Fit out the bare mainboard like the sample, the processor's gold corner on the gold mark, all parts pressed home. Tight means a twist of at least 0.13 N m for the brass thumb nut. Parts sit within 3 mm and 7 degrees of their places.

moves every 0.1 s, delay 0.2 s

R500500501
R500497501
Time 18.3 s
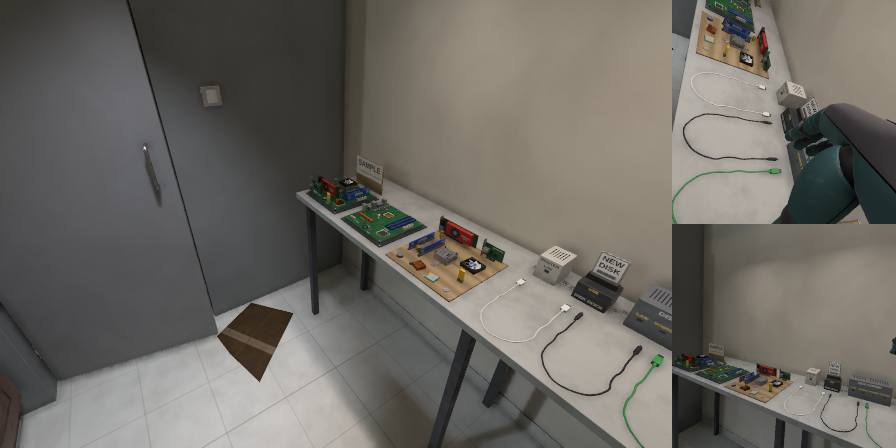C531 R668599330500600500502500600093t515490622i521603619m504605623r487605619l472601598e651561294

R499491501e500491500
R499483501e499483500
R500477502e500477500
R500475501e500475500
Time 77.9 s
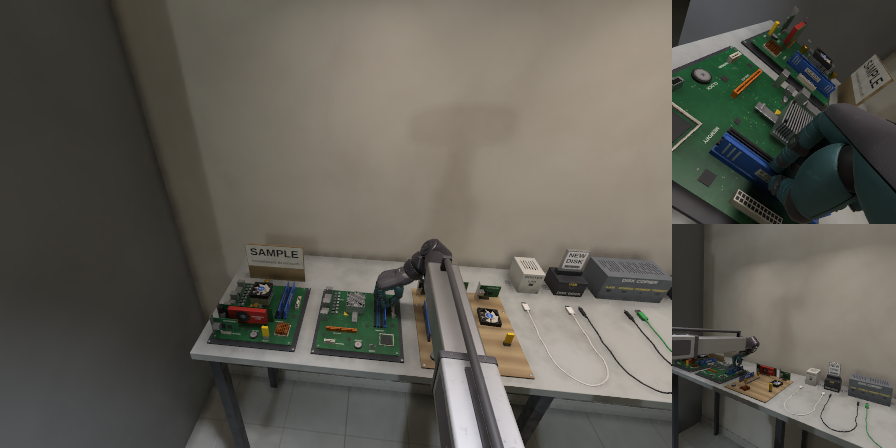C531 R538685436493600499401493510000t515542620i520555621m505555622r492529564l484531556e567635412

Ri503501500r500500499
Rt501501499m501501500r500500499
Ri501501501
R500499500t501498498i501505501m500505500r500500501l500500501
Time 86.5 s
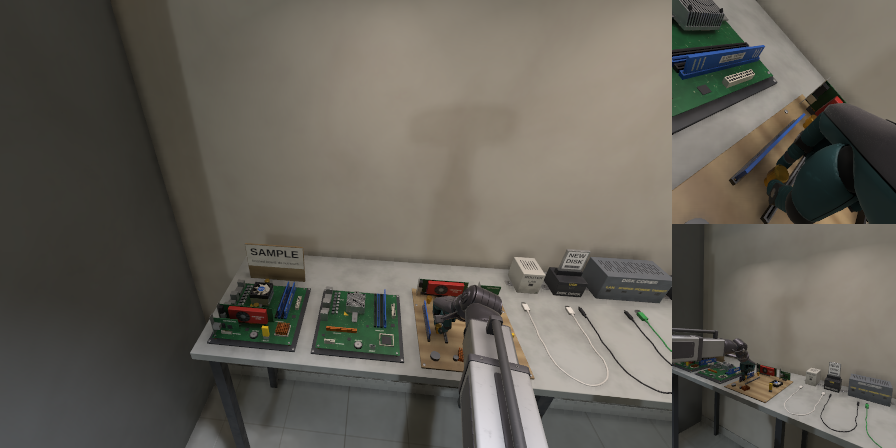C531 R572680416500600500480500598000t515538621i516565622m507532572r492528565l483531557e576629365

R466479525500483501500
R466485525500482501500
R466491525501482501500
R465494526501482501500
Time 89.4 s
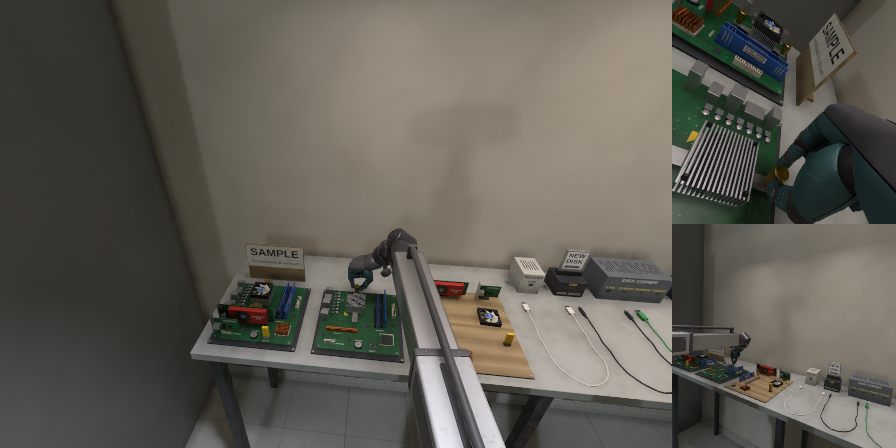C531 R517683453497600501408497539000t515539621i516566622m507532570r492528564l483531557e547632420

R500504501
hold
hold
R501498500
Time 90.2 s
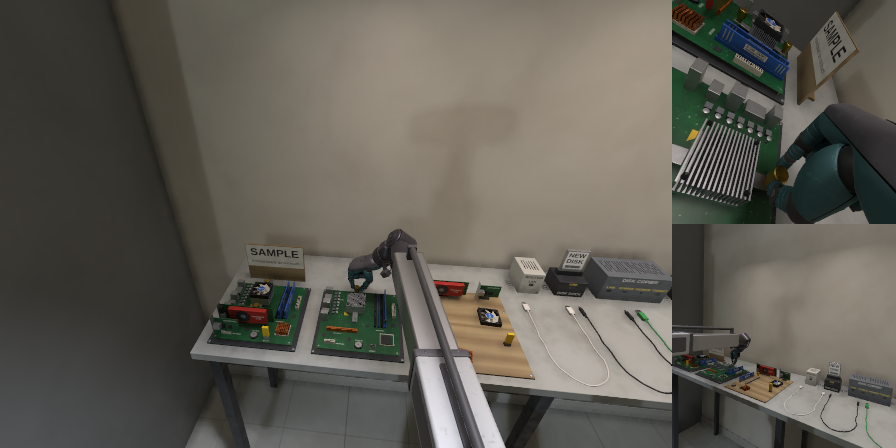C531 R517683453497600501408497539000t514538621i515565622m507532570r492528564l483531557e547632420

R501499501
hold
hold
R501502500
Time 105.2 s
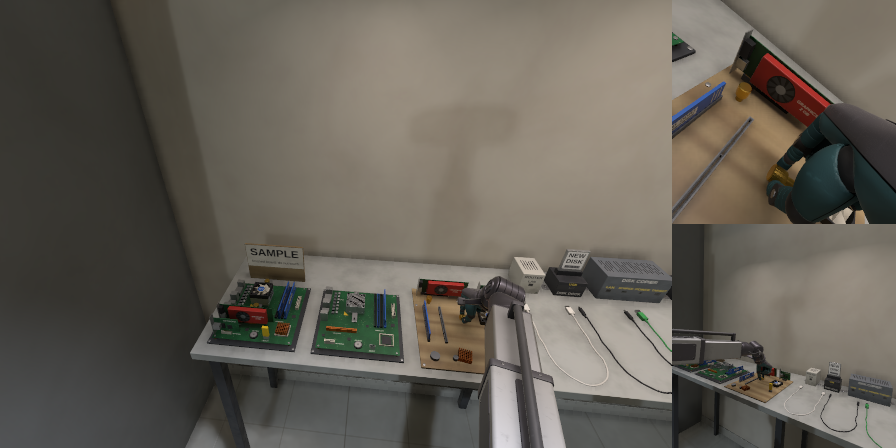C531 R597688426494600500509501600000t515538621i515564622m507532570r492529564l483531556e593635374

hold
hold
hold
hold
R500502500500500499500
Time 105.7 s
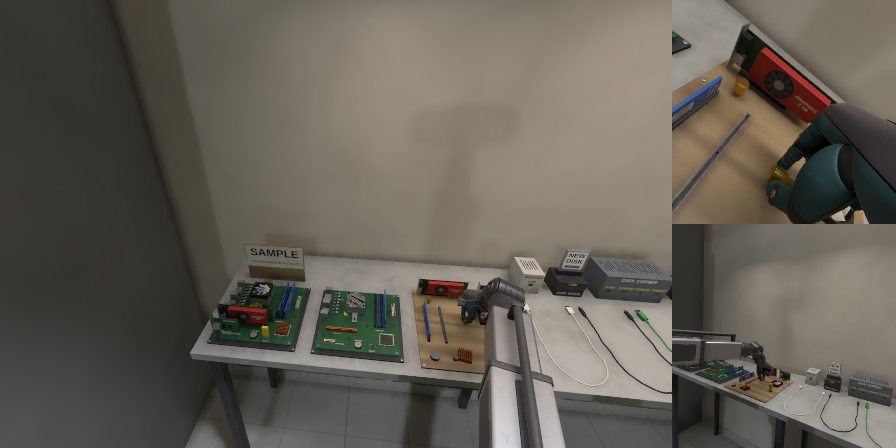C531 R597688426495600500509501600000t515538621i515564622m507532570r492529564l483531556e593636374

R499505500
R499506500500500499500
R500505500500500499500
R500504501500500499500
hold
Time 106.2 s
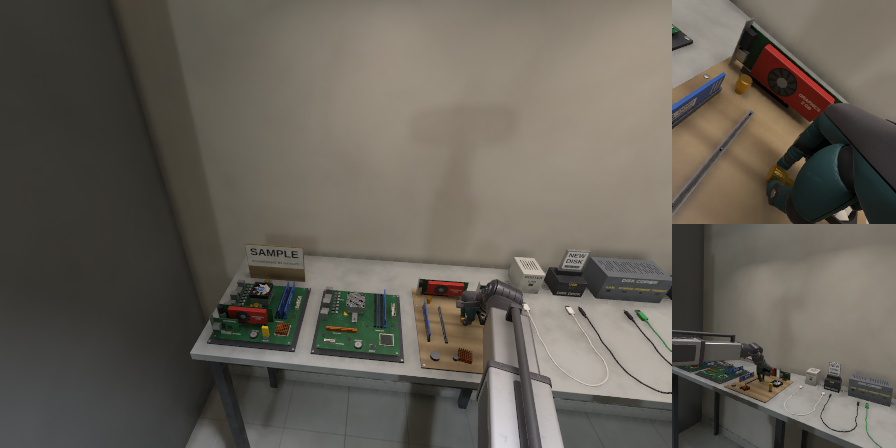C531 R597690425497600500509500600000t515538621i515564622m507532570r492529564l483531556e592637374

hold
hold
R500501500
hold
R500501500
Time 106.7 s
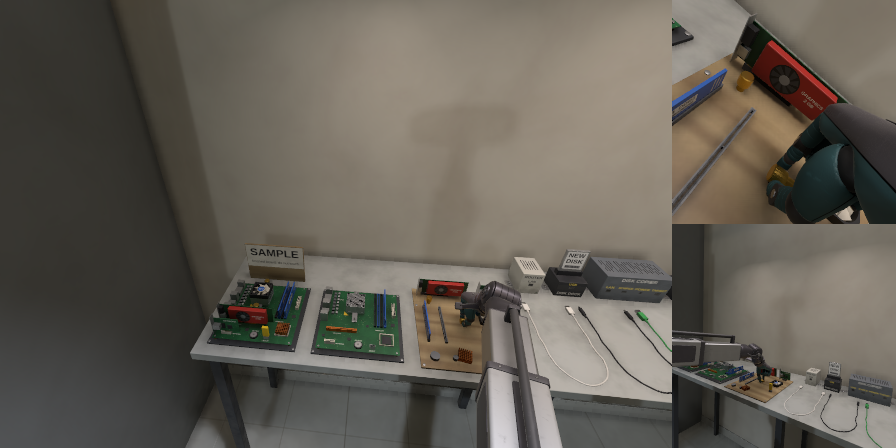C531 R597691426497600500508500600000t515538621i515564622m507532570r492529564l483531556e591638374

hold
R500501501
R500502501
hold
hold
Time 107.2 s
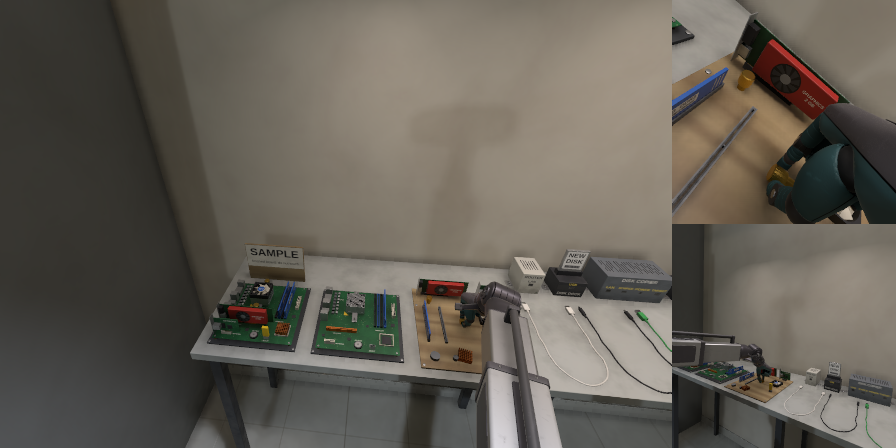C531 R597691426497600500508500600000t515538621i515564622m507532570r492529564l483531556e591639374

R501501500
hold
R500501501
hold
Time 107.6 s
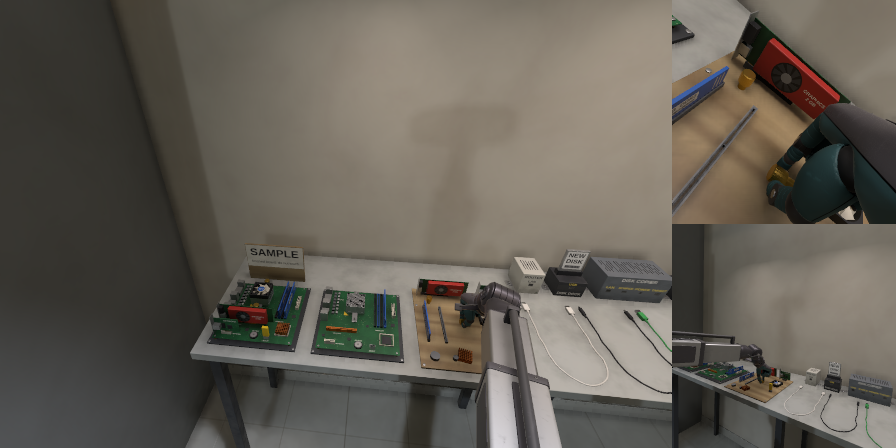C531 R597692426497600500508500600000t515538621i515564622m507532570r492529564l483531556e592639374

hold
R500500500
hold
hold
hold
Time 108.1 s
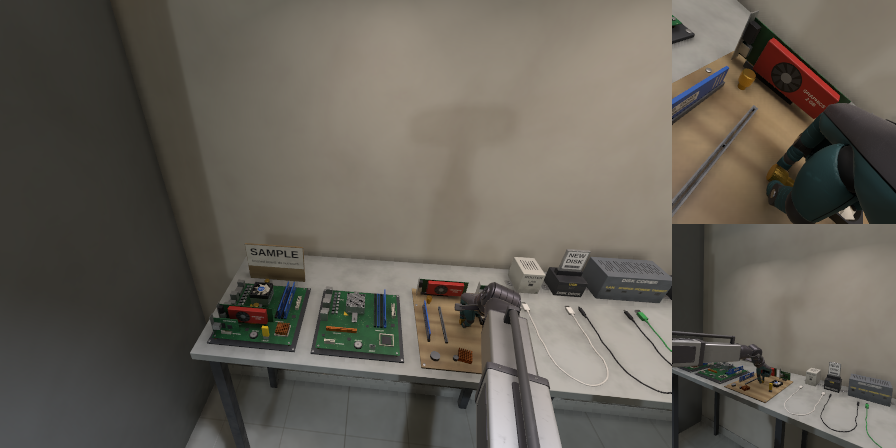C531 R597692426497600500508500600000t515538621i515564622m507532570r492529564l483531556e591639374

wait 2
Rt501509497i501491498r500500499
R500499501t500499500i500499500r500500501l500501500
Ri500501500r499500500l499500500
Rr500500499l500499500
Rt500500499i500501500r500500499l501500500
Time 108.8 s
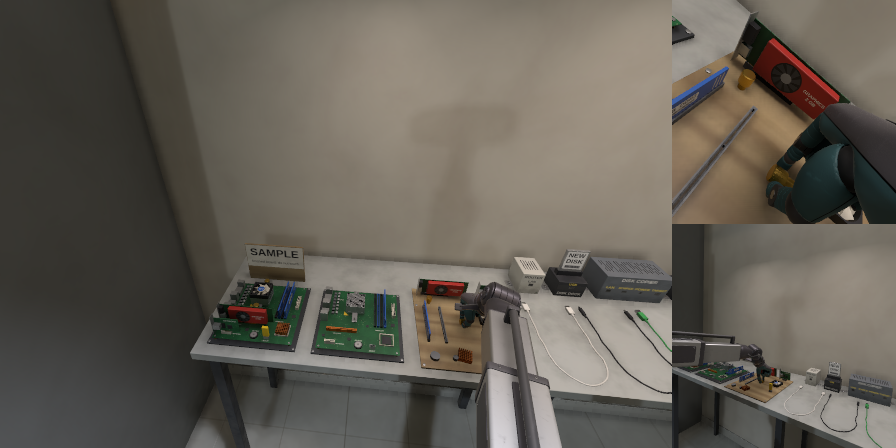C531 R597691426497600500508500600000t515536622i515566623m507532570r492529565l483532556e591638374

Rt500499500i500501500m500500501r501500500l501500501
Rt500494500i500505500m500500502r500500501l500500502
Rt500491500i500506500m500502506r500501505l500499505
Rm500501506r499501506l500500506
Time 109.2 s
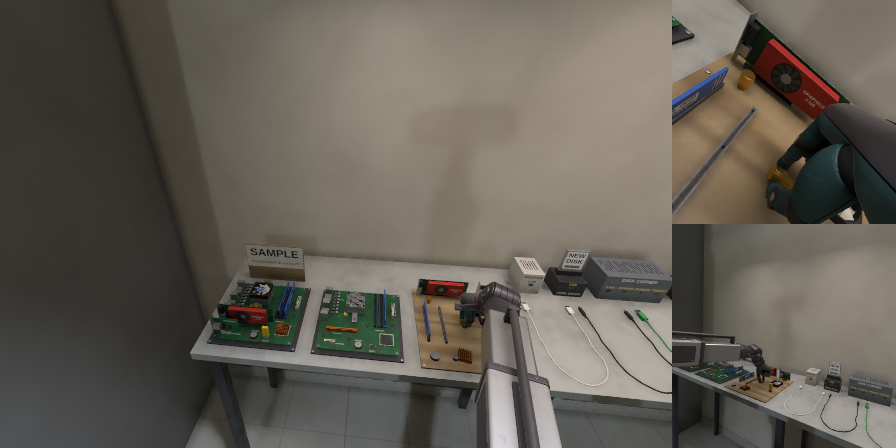C531 R597691426497600500508500600001t514534621i515568623m507532571r492529565l483531556e591638374

Ri500502500m499503511l500501507
Rt501498501i500499500r500501503l500501505
R500500500499500496500m500502507r500501503l500500506
R499499500499500492500i500498500m500501503r500501503l500500505
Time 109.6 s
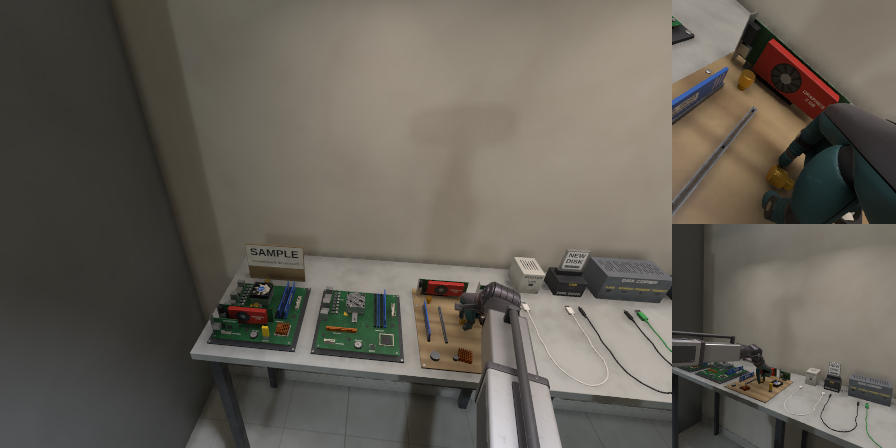C531 R597691426498600500509500600012t515526622i515572623m506535583r492530573l482531564e591638374

R497499501499500487500m500501503r500501503l500501506
R497500502498500484500r500501503l500501502
R497501501498500482500r500500502l500501502
R497501501498500482500l500501502
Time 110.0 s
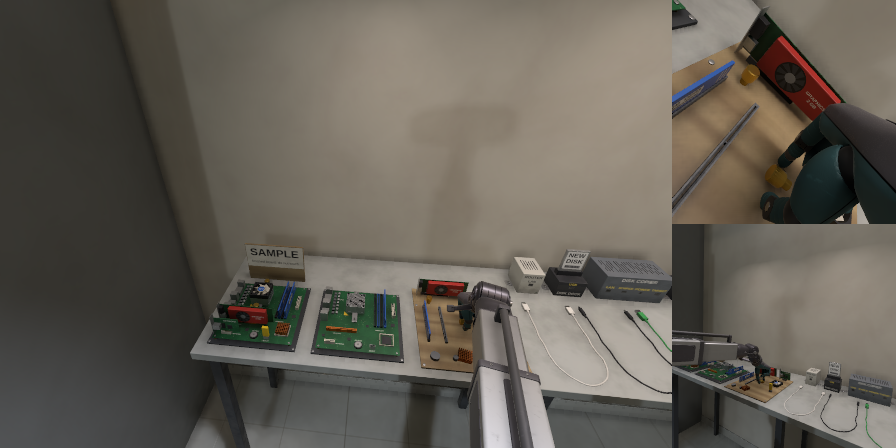C531 R596691426519598498508501600012t515526622i515570623m506536586r492532577l482532569e583638374

R496500501498500482500
R497501502498500482500
R498502502498500482500
R498502501498500482500
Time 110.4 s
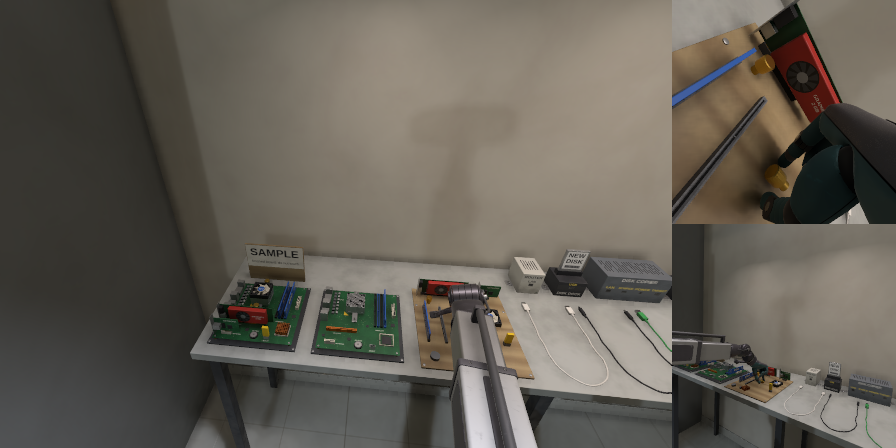C531 R596691426542591496508500600012t515526622i515570623m506536587r491531578l482532570e572640375

R497502501498499482500
R497502501498499482500
R498503501498500481500
R498504501499500482500
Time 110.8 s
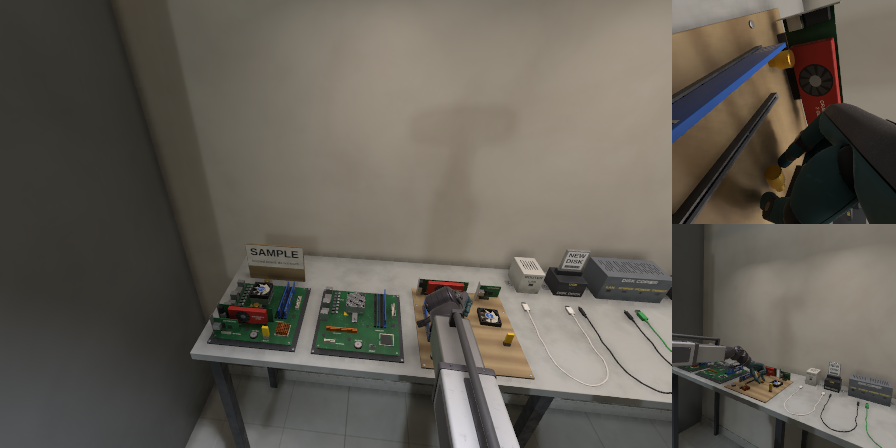C531 R595691426567574494508501600012t515526622i515570623m506536587r491531578l482532570e561646376

R499503502499500486500
R499503501499500490500
R500502500499500495500
hold
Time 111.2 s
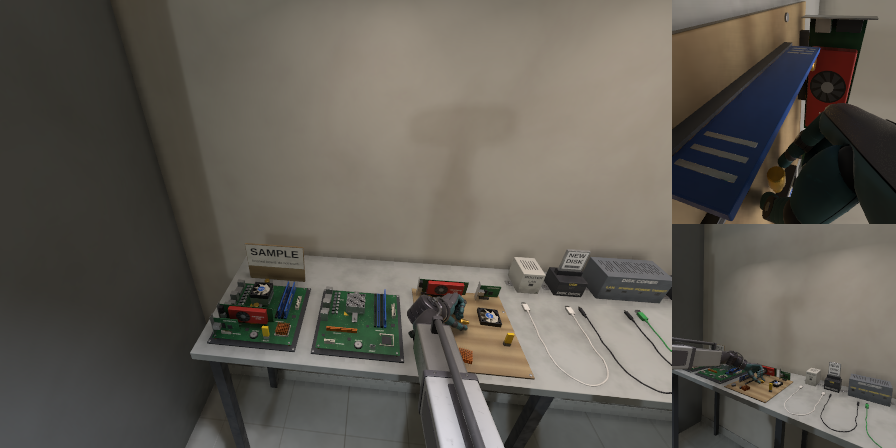C531 R595692427580560494508500600012t515526622i515570623m506536587r491531578l482532570e555653377

hold
R500500501500500500500t500503500i500498500
Rt500506500i500495500
Ri500494500
Rt499505499i500494499
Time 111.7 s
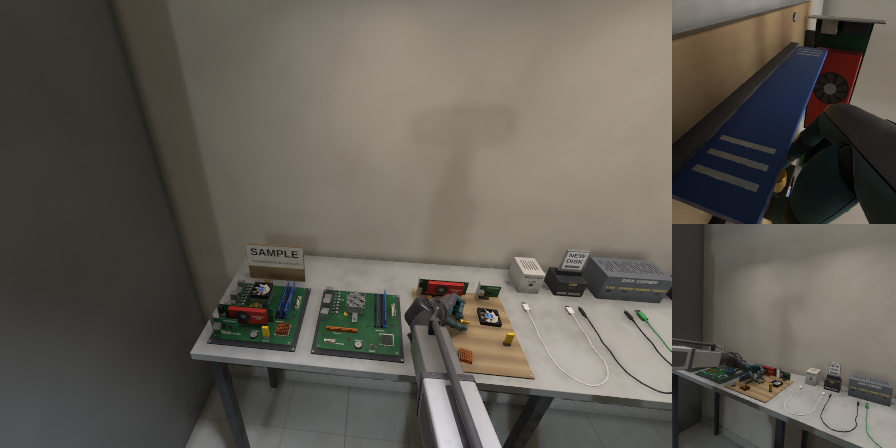C531 R595692427581559494508500600007t515530622i515567623m506536587r491531578l482532570e554654377

Rt500505499i501495499
Rt500504500
Rt500501499i499502500
Rt501508497i500495499m500499498r500499497l501500498
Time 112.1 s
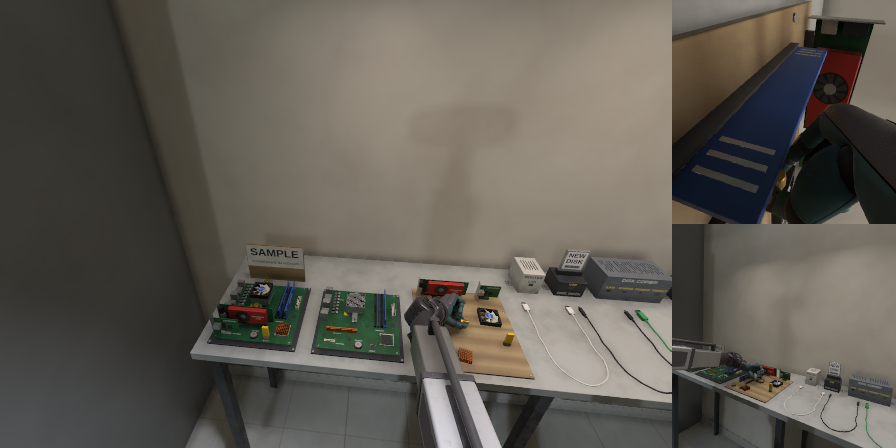C531 R595692427581559494508500600001t515533622i516563622m506536587r491531578l482532570e554654377

Rt502514494i502487497m500498496r500499496l501499496
Rt502515494i503484496m500498496r500499496l502499496
Rm500498496r500499496l502499496
Rt501513495m500498496r500499496l501499496
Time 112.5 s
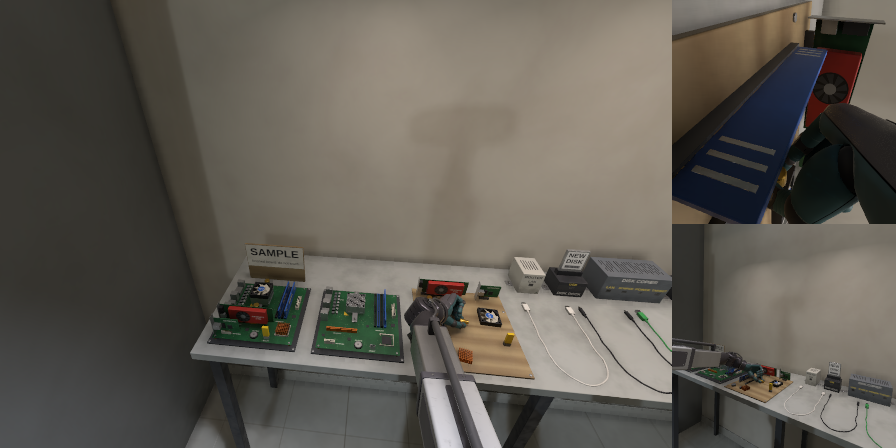C531 R595692427581559494508500600000t516535621i516563622m506534583r492531575l483532567e554654377

Rm500499496r500499496l501499496
Rm500499496r500499496l501499496
Rm500499496r500499496l501500496
R501500500m501499496r500499496
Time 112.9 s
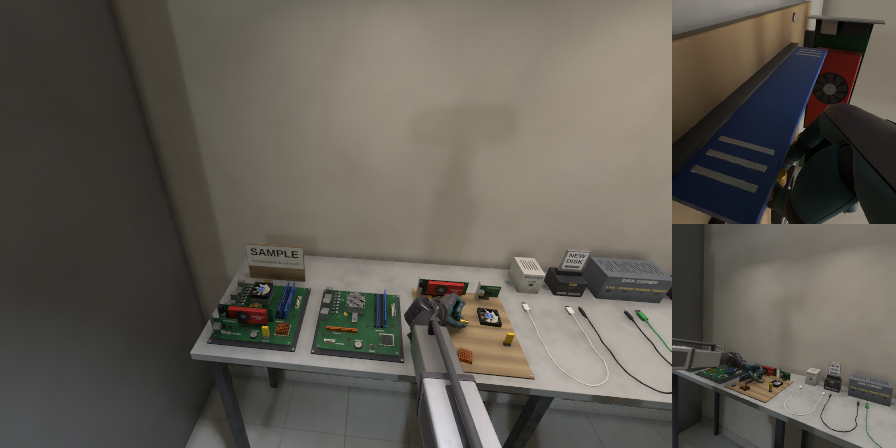C531 R595692427581559494508500600000t515536621i517563622m506533579r492529571l484530562e554654377

R501496500t502513495m501499496r500499496
R501491500m500499496r500500496l500500498
R501489500500499504500
R501489500501497509500i501485496m500500498r500500497l500501499
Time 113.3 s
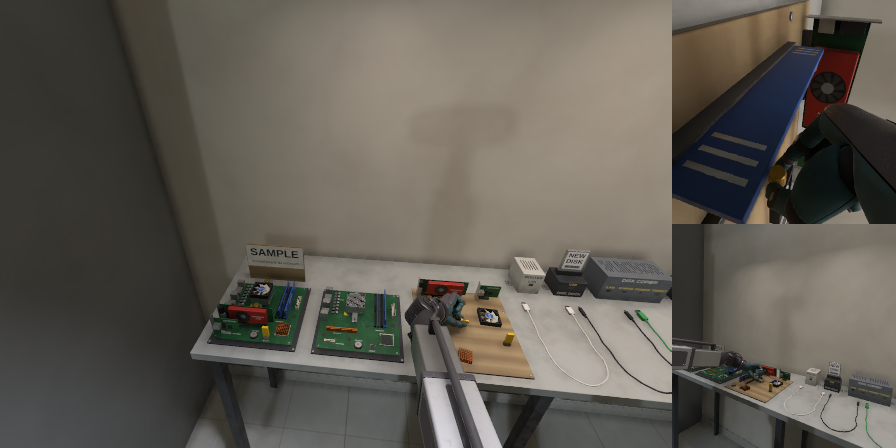C531 R595690426580560494508500600000t515535621i517562622m507531573r492528567l484530557e554652377

R503490500501494517500
R504492499500492525500m500501498r500500497
R505492500500491530500
R506493500499490532500
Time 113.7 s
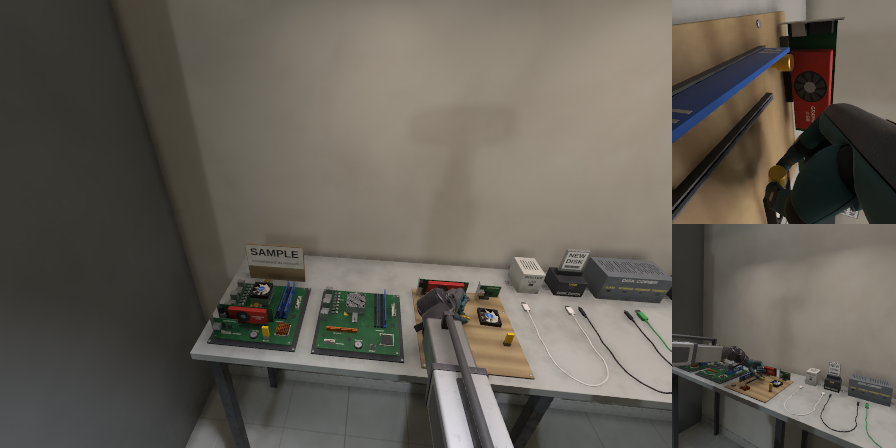C531 R595686426559581500498501600000t515535621i516562622m507532571r492528565l483531556e564642374

R506495501498490532500
R505496501497490533500
R506497502496490533500
R506499502495490532500
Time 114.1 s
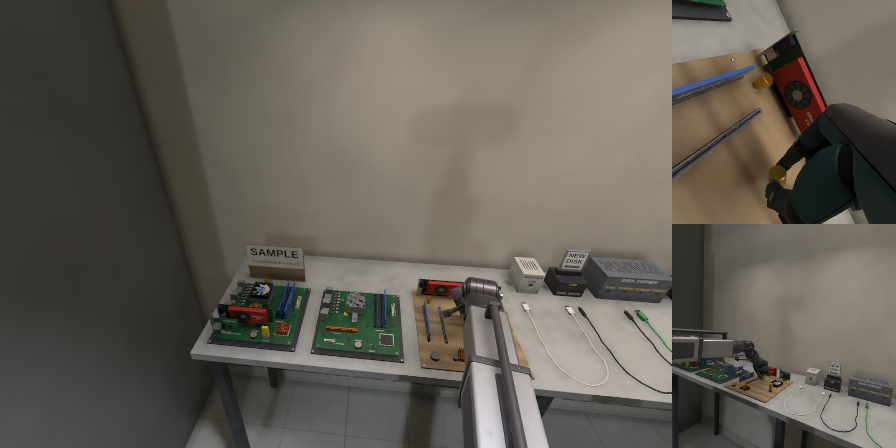C531 R596685426515599501483501598000t515535621i516562622m507532570r492528564l483531556e586633374

R506500502493490532500
R506501502492489532500
R506503502491490531500
R506504502490491528500
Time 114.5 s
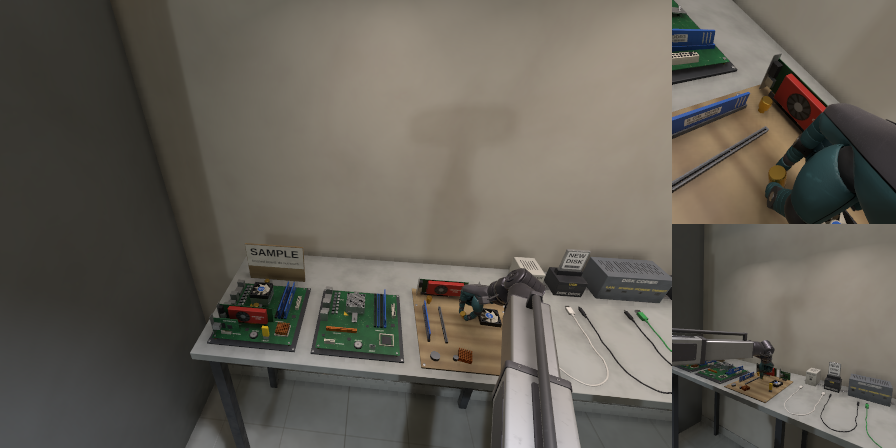C531 R596685427474596491469500595000t515535621i516562622m507532570r492528564l483531556e611636383

R504505502492493521500
R503505501494495513500
R501503500496498506500
hold
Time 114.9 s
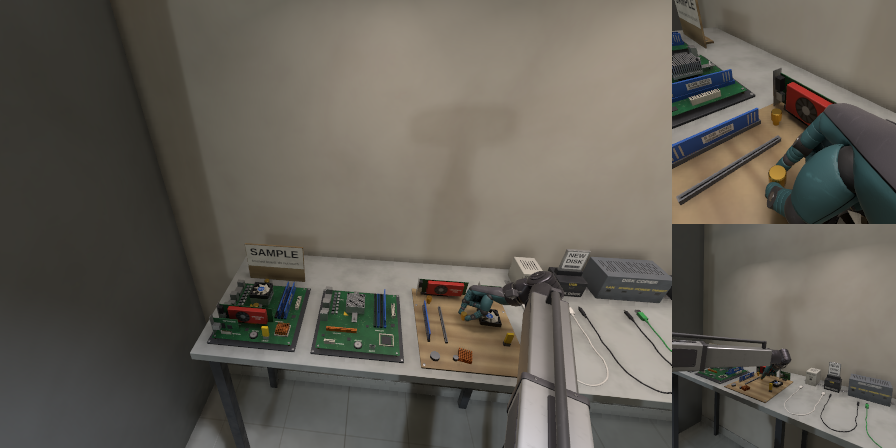C531 R597686427447581476459500591000t515535621i516562622m507532570r492528564l483531556e626644392

hold
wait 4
R499501501
hold
R500500500
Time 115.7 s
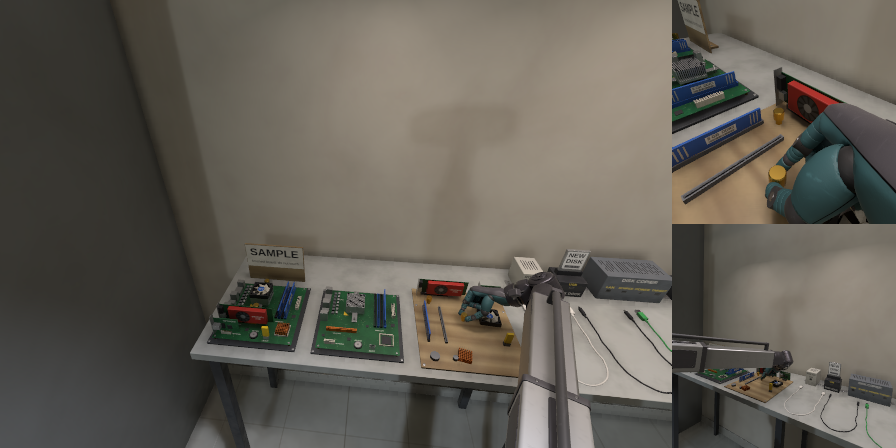C531 R597687427446581475459501591000t515535621i516562622m507532570r492528564l483531556e626645393

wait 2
R500502500502500500500
R500504500
R500505500501500500500
R500506500t501512496i502484496
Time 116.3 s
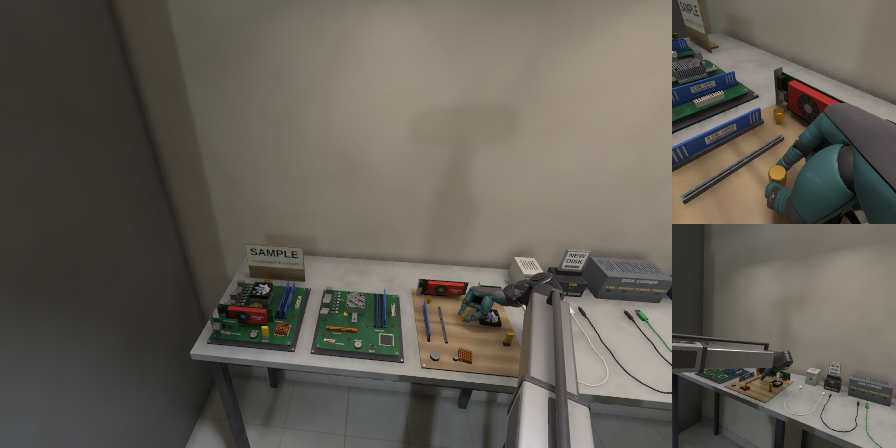C531 R597687426447581477459499591000t515535621i516562622m507532570r492528564l483531556e626646392

R500505500
R500504501
R500503501t502515494i502487496
R500502501
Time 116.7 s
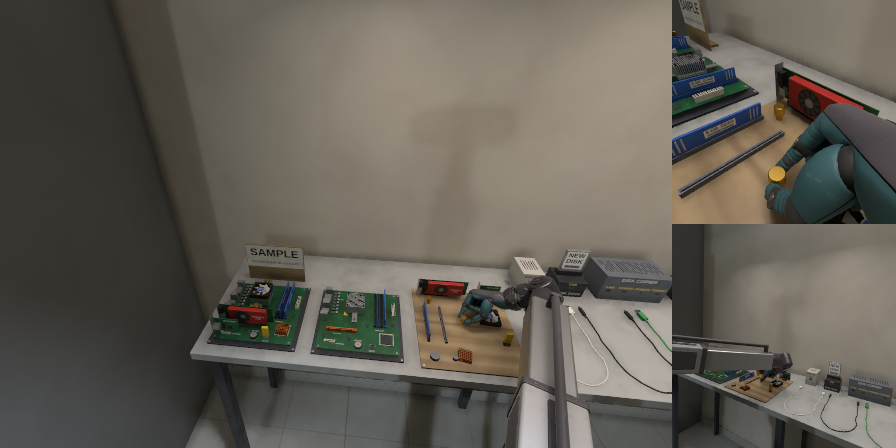C531 R597690426446581477459499591000t515533622i516560622m507532570r492528564l483531556e626648392

R500501500
hold
hold
hold
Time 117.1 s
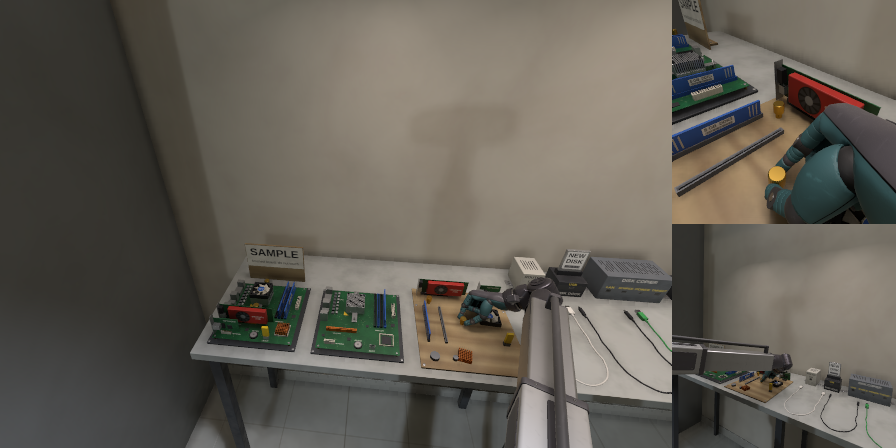C531 R597690426446581477459499591000t515535621i516562622m507532570r492528564l483531556e626648392

Rt501507498i501493498r500500499
Rt500499500i500499500r500500499l500500499
Ri500501500r499500500l500500499
Rr499500500l500500501
Rt500499500i500501500r501500500l500500501
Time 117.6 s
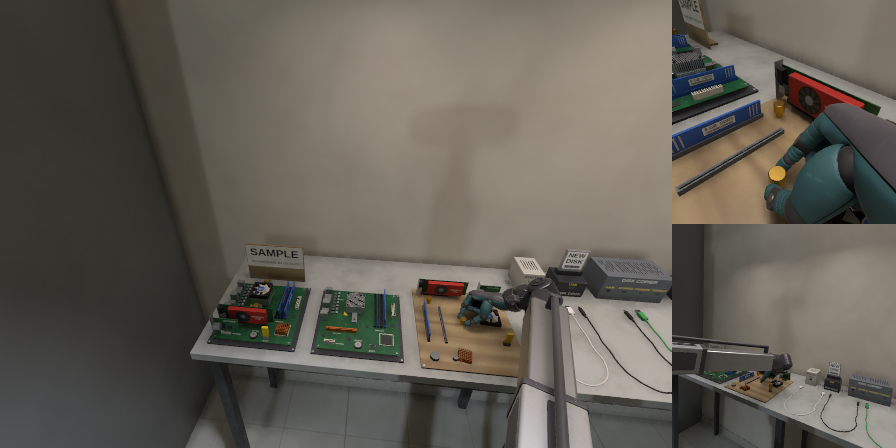C531 R597690426447581477459499591000t515533621i516563622m507532570r492528564l483531555e626648392

Rr501500500
Rt500497500i500503500
Ri500502500
Rt500496500i500503500m500500503r499500503l500500504
Rt500495500i500503500m500499507r499501506
Rm500502511l500500506
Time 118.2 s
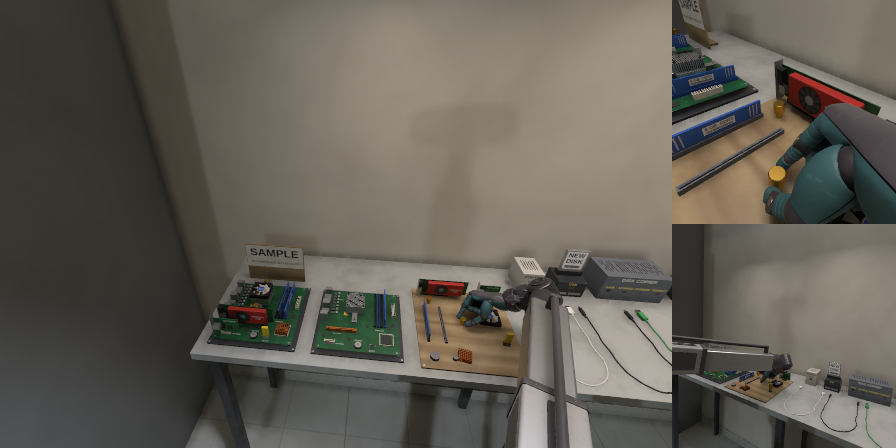C531 R597690426447581477459499591004t515530621i516566623m507532570r493528565l483531556e626648392

Ri499502500m500502507r499503506l500501509
Rm500501504r500502505l500500505
Rm499501503r500502504
Rr500501503l500500502
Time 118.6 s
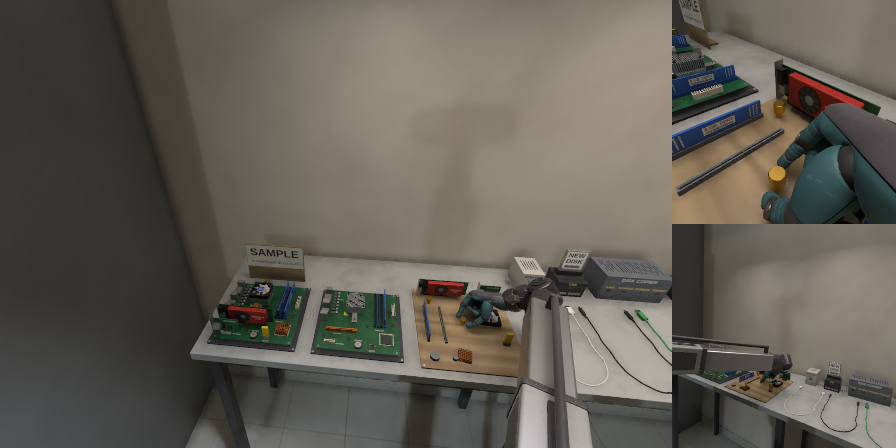C531 R597690426447581477459499591010t515526621i515569623m507534580r491530573l483531564e626648392

Rm500501503r500500503l500501505
R500500501501500499500m500501503
R499500501502500495500m500501503
R498499500504500491500m500501502
R498498499505500487500m500502502
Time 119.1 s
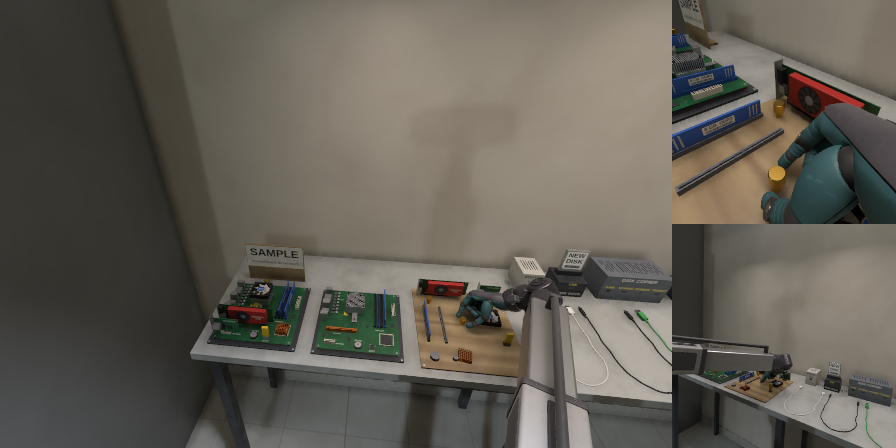C531 R597690427449583478459499591011t515526621i515569623m506535585r492531578l482532570e625647391

R497498499506500485500l500500501
R496498500507500484500
R496498500507500483500
R497498500506500483500
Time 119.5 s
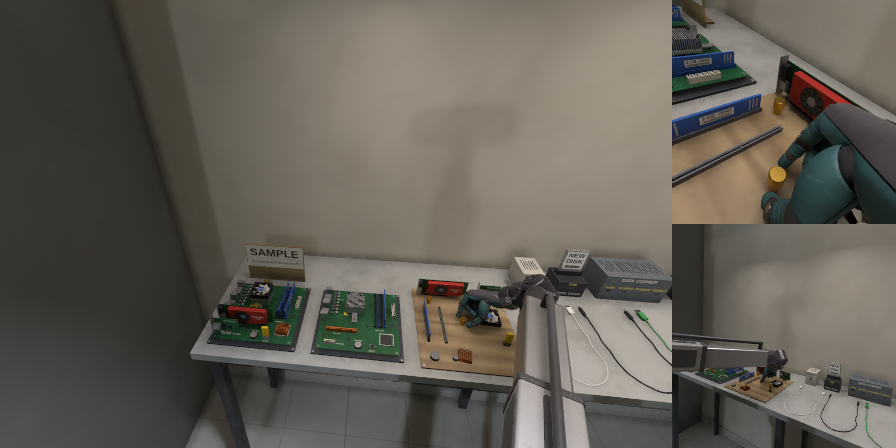C531 R597690427465593485459499591012t515526621i515569623m506536587r492531578l482532570e616642387

R496499500506500484500
R497499500506501486500
R497499500505501489500
R498500500504500492500
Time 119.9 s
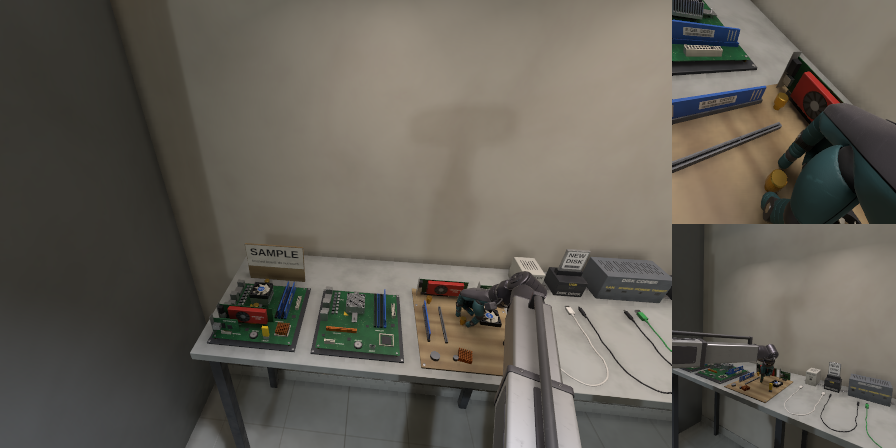C531 R596689427489599495458500591012t515526621i515569623m506537587r492531578l482532570e605637382

R499500500502500495500
hold
hold
R501500500i500501500
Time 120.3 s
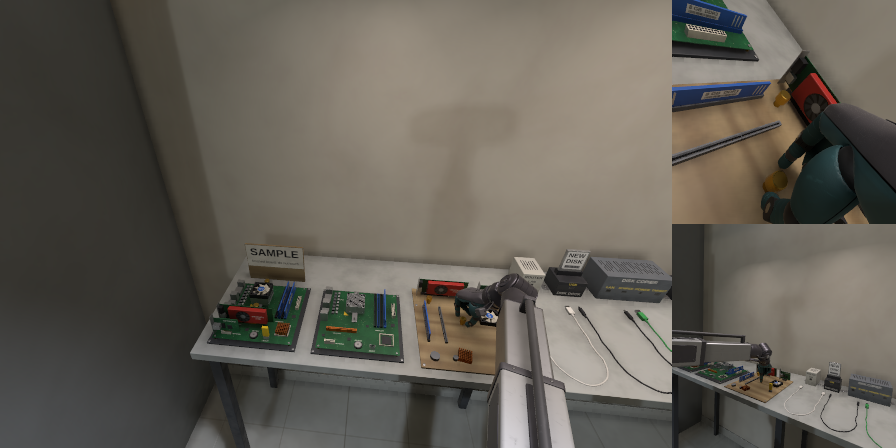C531 R596689427500600500459500591012t515526621i515569623m506537587r492531578l482532570e602637379

R502500499t500504500i500498500
hold
hold
Rt500503501i500498500
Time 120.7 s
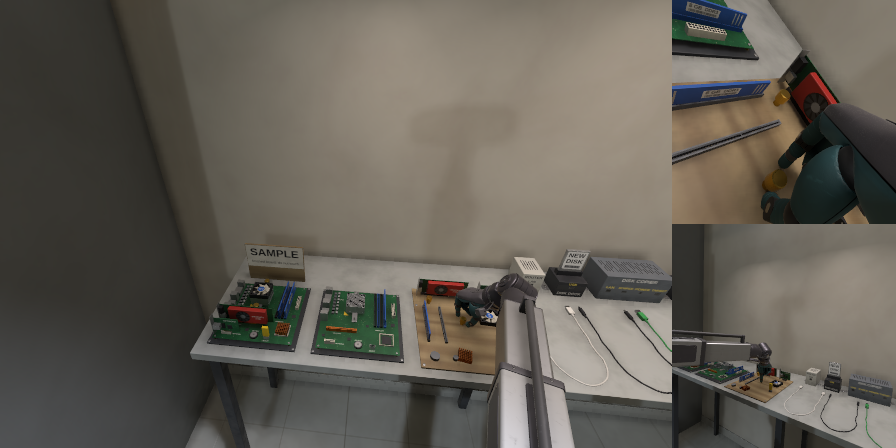C531 R596689426500600500459500591009t515528621i515568623m506537587r492531578l482532570e602637379

Rt500503501i500498500
Rt500503501i500497500
Rt500505500i501496500
Rt500505499i501495499
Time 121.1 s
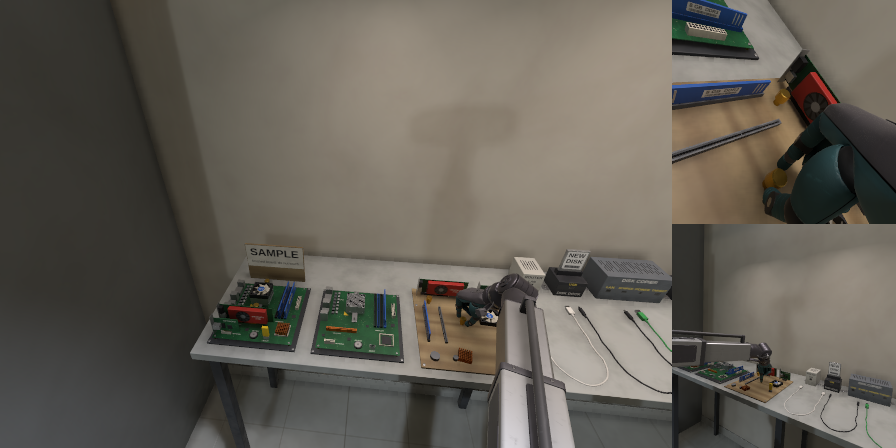C531 R596689426500600500459500591004t515532622i515566623m506537587r492531578l482532570e602637379

Rt500505499i501495499
Rt500504498i500496499m500500499
Rt501510496i501490498m500498496r500499496l500500498
Rt502517493i502484496m500498496l501499496
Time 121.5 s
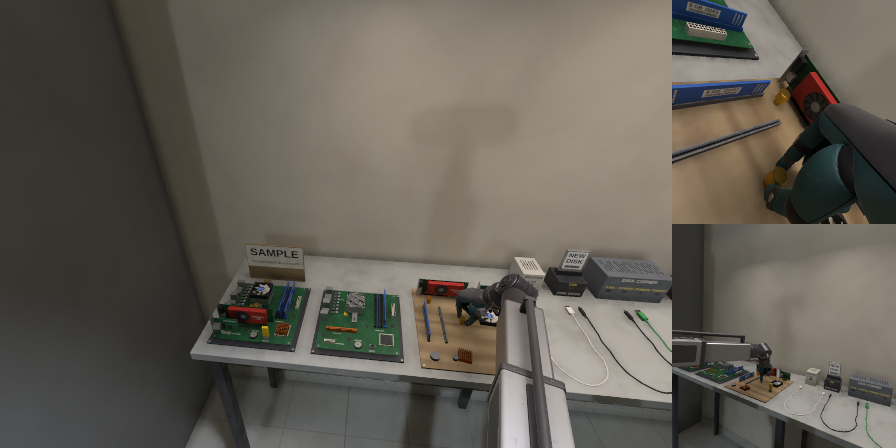C531 R596689426500600500459500591001t515534622i516563622m506537587r492531578l482532570e602637379

Rt502517493i503482495m500498496r500499496l502499496
Rt502517493i503481494m500498496r500499496l502500496
Rm500498496r500499496l501500496
R500498500t502518493i503482495m500499496r500499496l501499496
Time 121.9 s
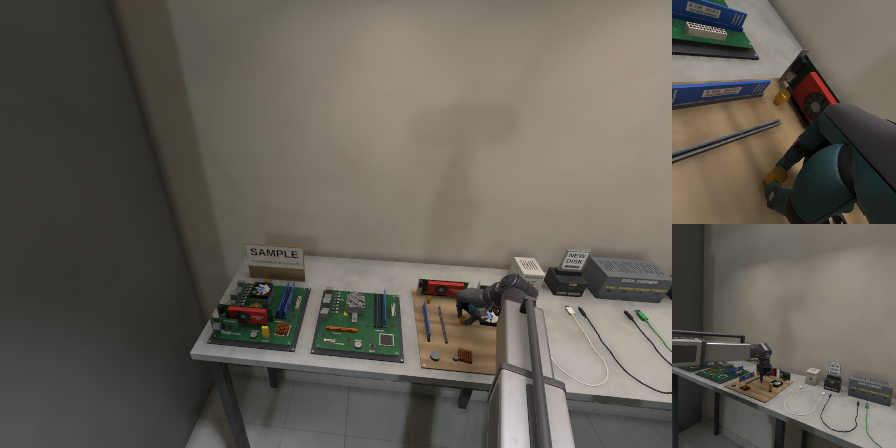C531 R596689426500600500459500591000t515535622i516562622m506534582r492530574l483531565e602637379

R500493500m500499496r500499496l501499496
R495487502500498500500m500499496r500499496l501500496
R485482506500496500500m500499496r500499496
R473480510500493500500i502484495m500499496r500499496l500500498
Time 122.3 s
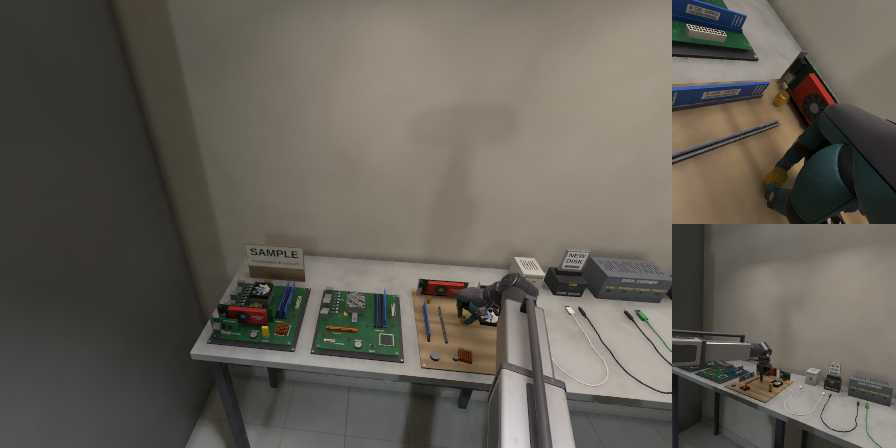C531 R595686426500600500458500591000t515534622i516561622m507533577r492529569l484530560e601634379

R463482514500490500500m500500496r500500496l500500498
R457485516500488500500
R453489517500487500500
R453492517500487500500i503483495m500500498r500500497
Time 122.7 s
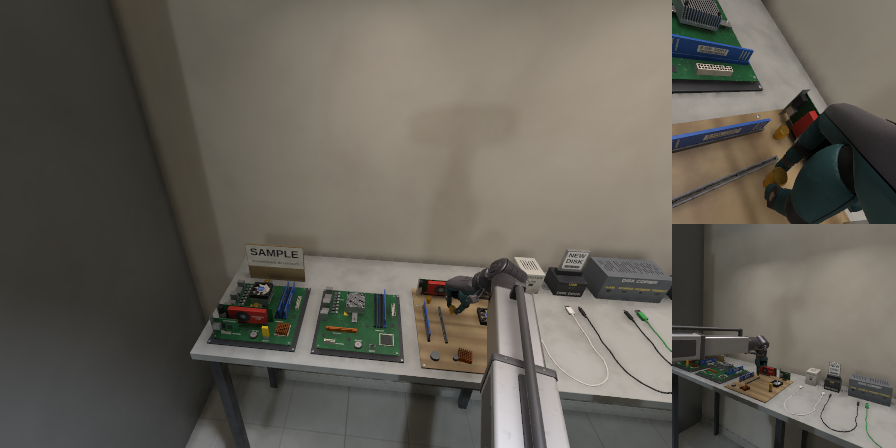C531 R583679431500600500448500585000t515535622i516561622m507532573r492528566l484530557e591627386

R453494517500487500500
R453495517500487501500
R453497518500487501500
R453498518500488500500
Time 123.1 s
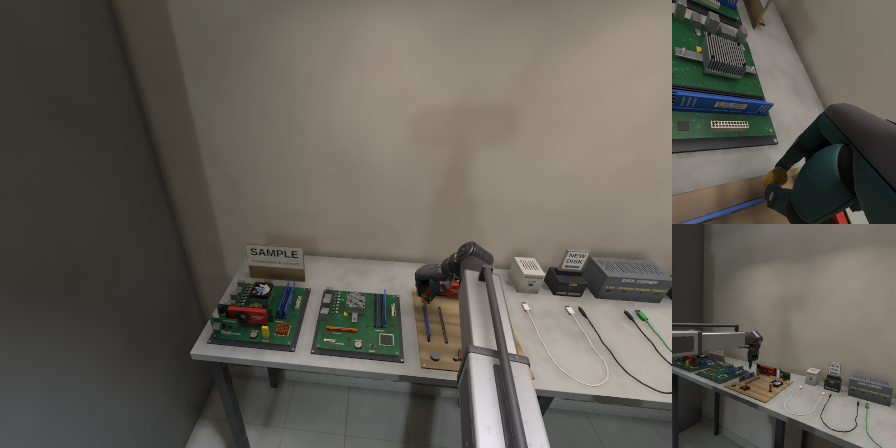C531 R561675438501600500431501573000t515535622i516562622m507532571r492528564l484531556e576625397

R453499517500488500500
R453501517500487501500
R453503517500487501500
R455505517500488501500
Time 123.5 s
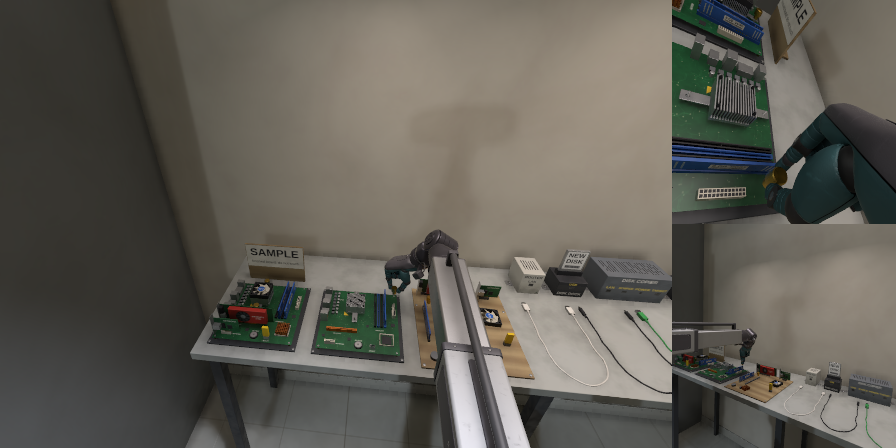C531 R537675446501600500417501556000t515535622i516562622m507532570r492528564l484531556e561624409

R458508516500488501500
R467511512500490500500
R480511507500494500500
R491508503
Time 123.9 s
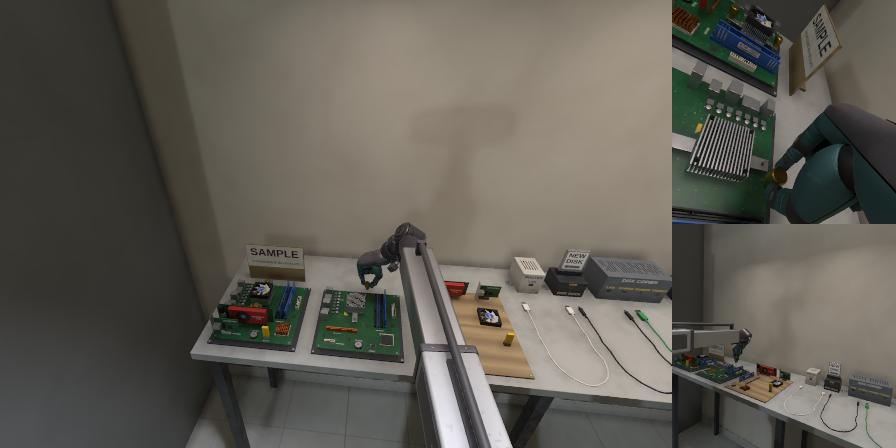C531 R520678452501600500409501542000t515535622i516562622m507532570r492528564l484531556e546627420

R498503501t503518493
hold
R501500500
hold
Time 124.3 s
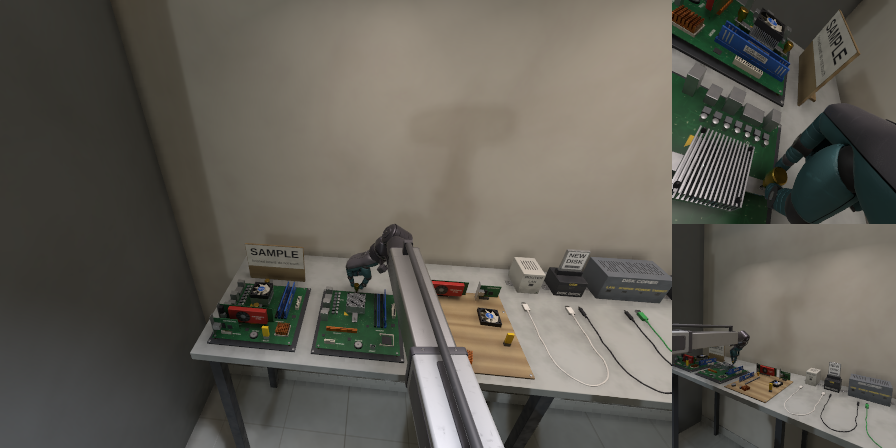C531 R516681453501600500408501539000t515535622i516562622m507532570r492528564l484531556e544629421

hold
hold
R502499500
hold
hold
